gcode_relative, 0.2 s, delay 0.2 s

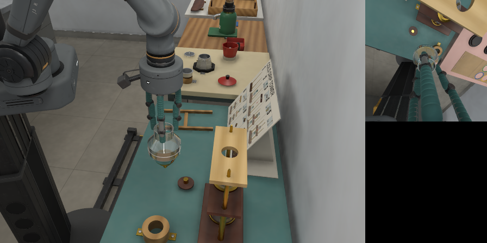R 390 -230 1059, -1 1 -100, 70 -71 -1, 52. Base. Camera 308 -861 1564, 16 78 -60, 98 -21 0

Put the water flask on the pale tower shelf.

G91 G1 X22.1 Y-12.6 Z30.3 A0.2 B-0.3 C-7.3 S44.5
